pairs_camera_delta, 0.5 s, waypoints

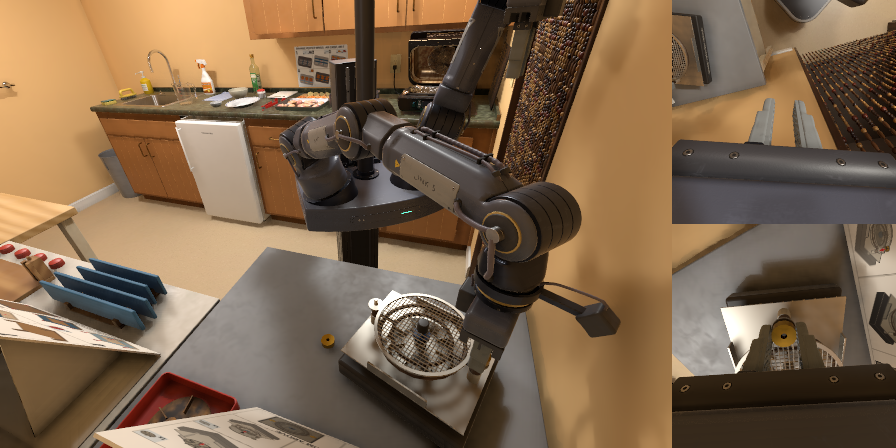R 205 182 432, 6 83 56, -64 46 -62, 25. L 322 -276 548, 7 83 55, 63 -47 62, 20. Base. Camera 539, -6 -83 -56

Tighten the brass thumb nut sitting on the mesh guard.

R: position x=+0 y=-1 z=+0 rotation rx=-0.3 ry=-1.3 rz=-0.8 grip=+15 | L: position x=+0 y=+0 z=+0 rotation rx=+0.0 ry=+0.0 rz=-0.1 | base forward=+0 left=+0 turn_left=+0.0
